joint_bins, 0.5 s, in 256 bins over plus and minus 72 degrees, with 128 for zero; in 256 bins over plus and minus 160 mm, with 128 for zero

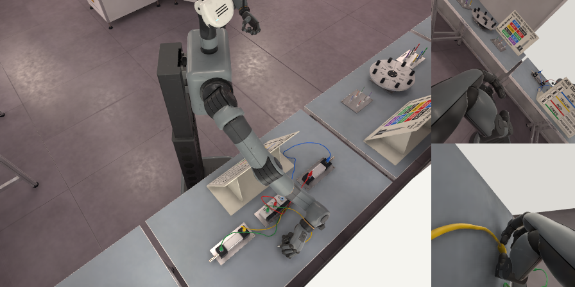R joints 42 58 -97 55 72 -92 111, 320 -619 6, -70 2 -71, -25 -94 22, 6, tips 17 29 107, 25 58 109, 6 44 75, -13 40 66. L joints -14 108 -58 76 14 88 123, 272 517 251, -30 -90 -32, -92 18 35, 12, tips 17 -26 107, 26 -66 109, 6 -44 75, -13 -41 67. Torso joints 809. Base. Camera 75 -903 1314, -2 54 -84, 100 -3 -4

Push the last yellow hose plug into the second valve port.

128 128 128 128 128 128 128 11 128 128 128 128 125 128 128 128 128 128 128 128 128 128 128 128 128 128 128 32 128 128 128 128 128 128 128 128 128 128 128 128 128 128 128 128
